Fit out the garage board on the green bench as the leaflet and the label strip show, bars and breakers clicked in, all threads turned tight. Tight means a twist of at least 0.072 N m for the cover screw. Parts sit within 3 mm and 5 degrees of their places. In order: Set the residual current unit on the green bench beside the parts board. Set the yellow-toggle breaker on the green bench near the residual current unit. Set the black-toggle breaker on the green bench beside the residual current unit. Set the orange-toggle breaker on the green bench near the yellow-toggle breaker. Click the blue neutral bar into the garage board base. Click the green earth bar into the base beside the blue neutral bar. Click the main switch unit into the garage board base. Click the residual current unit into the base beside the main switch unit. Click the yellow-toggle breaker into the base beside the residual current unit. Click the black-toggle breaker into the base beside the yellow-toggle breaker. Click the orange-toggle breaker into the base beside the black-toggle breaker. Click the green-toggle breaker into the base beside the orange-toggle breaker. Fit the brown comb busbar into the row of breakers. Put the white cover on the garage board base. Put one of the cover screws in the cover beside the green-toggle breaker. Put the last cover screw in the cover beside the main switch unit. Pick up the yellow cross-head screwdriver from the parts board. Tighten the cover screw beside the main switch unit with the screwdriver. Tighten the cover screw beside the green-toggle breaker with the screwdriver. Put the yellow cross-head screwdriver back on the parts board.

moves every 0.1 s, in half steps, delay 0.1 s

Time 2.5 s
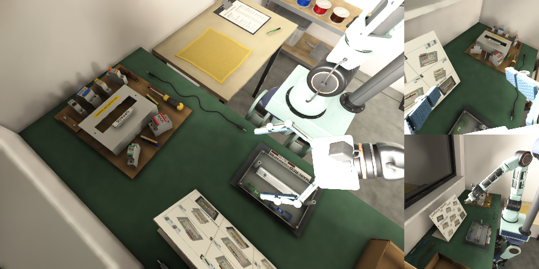C565 R542609281425565515492468594138e602514343

hold
hold
hold
E490507
E464524
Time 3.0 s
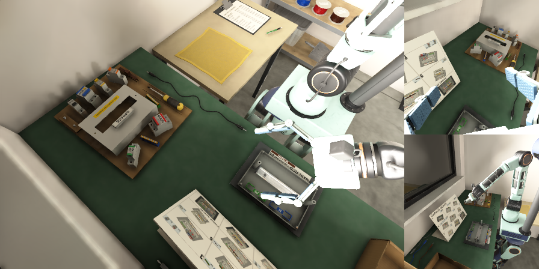C565 R542609281425565515491468594138e602514343

E433546
E409562
E405565
E422553
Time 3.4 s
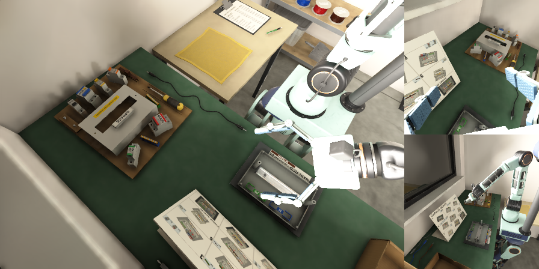C565 R542609281425565515491468594138e602514343

hold
hold
hold
hold
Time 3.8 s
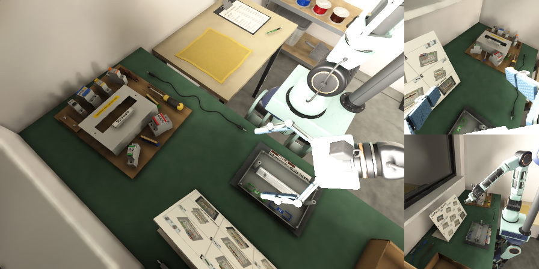C565 R542609281425565515491468594138e602514343

hold
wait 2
R492502497491506499500
R483504497479514499500
R474504496468522499500
